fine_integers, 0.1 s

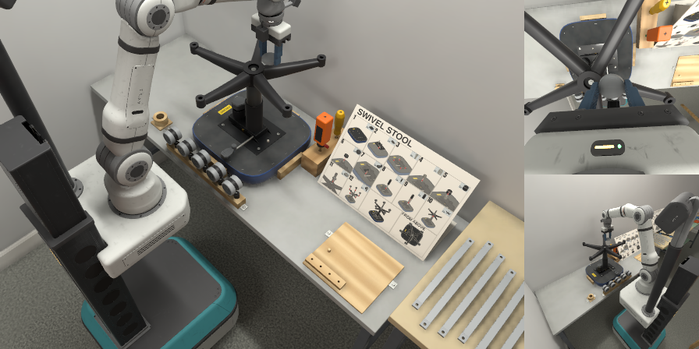R 568 -21 1085, 0 0 -100, 2 -100 0, 46. Base. Camera -239 -814 1965, 43 44 -79, 72 -70 0
56785,-2087,108523,31367,250,-76,4643,0,0,0

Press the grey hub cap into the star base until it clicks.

56661,2371,108101,31370,246,-55,3678,14,4,-2
